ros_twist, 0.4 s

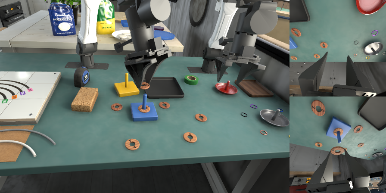R 421 -62 121, 31 30 -90, -70 71 0, 39. L 389 219 124, 23 -4 -97, 19 98 1, 58. Camera 904 -108 391, -83 10 -55, 7 100 7

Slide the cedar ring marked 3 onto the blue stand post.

right_twist: {linear: {x: -0.015, y: 0.019, z: -0.033}, angular: {x: -0.02, y: 0.03, z: 0.06}}
right_gripper: {position: 0.029}
left_twist: {linear: {x: 0.000, y: 0.000, z: 0.000}, angular: {x: 0.00, y: 0.00, z: 0.00}}
left_gripper: {position: 0.058}
